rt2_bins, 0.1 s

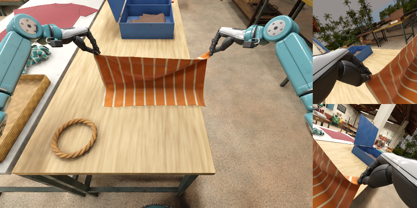R 676 -218 211, 15 40 -90, 88 37 31, 0, tips 11 50 122, 20 39 121, 3 51 127. L 678 239 213, 15 -40 -91, -88 37 -31, 0, tips 13 -43 123, 21 -48 125, 4 -46 125. Base. Head 0 52. Camera 140 0 563, 61 0 -79, 0 -100 0

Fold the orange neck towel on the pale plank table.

0 134 127 125 128 128 128 254 128 128 128 128 128 128 128 128 128 134 128 125 128 127 128 255 128 128 128 128 128 128 128 128 128 128 128 128 128 128
